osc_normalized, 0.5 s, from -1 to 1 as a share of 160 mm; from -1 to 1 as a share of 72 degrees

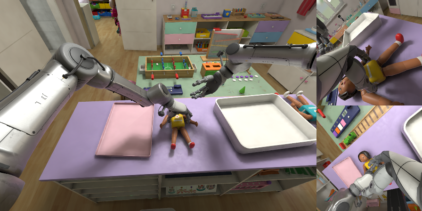R 656 -213 954, -23 95 -23, 22 -18 -96, 83, tips 11 2 134, 25 101 135, 7 101 135, -11 43 71. L 590 -141 786, 3 -1 -100, -2 100 -1, 85, tips 10 0 133, 26 -101 135, 7 -101 135, -11 -44 71. Base. Head -3 46. Camera 138 -6 1389, 69 -4 -72, -5 -100 0

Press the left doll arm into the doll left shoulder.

[0.000, 0.000, 0.000, 0.000, 0.000, 0.000, -0.72, 0.000, 0.000, 0.000, 0.000, 0.000, 0.000, 0.000, 0.000, 0.000, 0.000, 0.000, 0.000, -0.015, 0.211, 0.533, 0.001, 0.006, 0.000, -0.84, -0.008, 0.035, 0.000, 0.000, -0.045, 0.000, -0.006, -0.042, 0.000, 0.000, 0.000, 0.000, 0.000, 0.000, 0.000, 0.000, 0.000]
